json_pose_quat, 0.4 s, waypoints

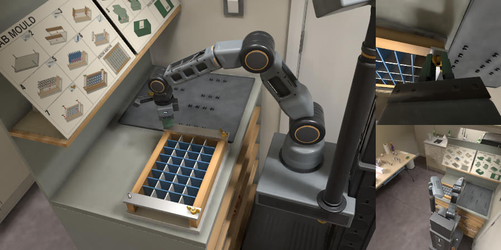R 539 82 106, 0 -1 -100, 46 -89 1, 16. Base. Camera 18 934 968, 34 -66 -67, -92 -37 -10
{"arm": {"position": [0.539, 0.082, 0.106], "rotation": [0.003, 0.972, 0.236, 0.001], "gripper": 0.016}, "base": [0.000, 0.000, 0.000]}

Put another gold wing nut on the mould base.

{"arm": {"position": [0.539, 0.082, 0.103], "gripper": 0.000}}
